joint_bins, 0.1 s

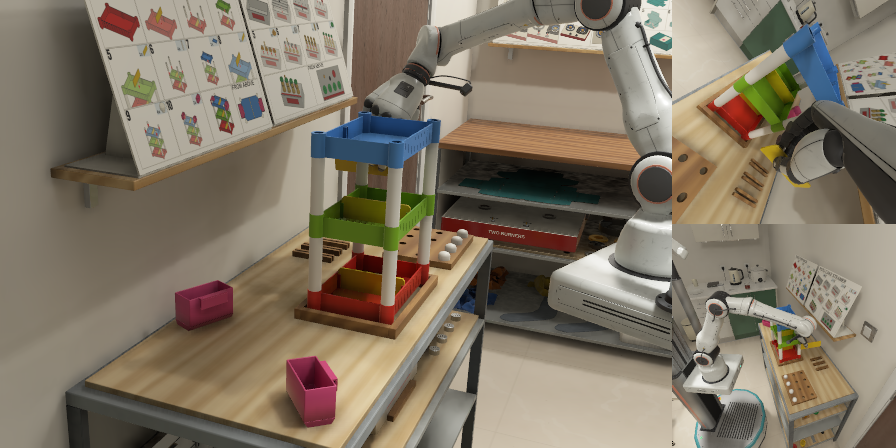R joints -3 22 90 20 84 -158, 638 176 257, 33 14 -94, -39 92 0, 0, tips 21 55 176, 34 76 178, 8 75 178, -14 60 80, -31 59 73. Torso joints 520. Base. Camera -497 1471 667, 66 -68 -31, -71 -71 3

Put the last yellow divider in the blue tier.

129 120 129 125 134 130 0 128 128 128 128 128 128 128 128 128 128 128 128 128 128 128 128 128 128 128
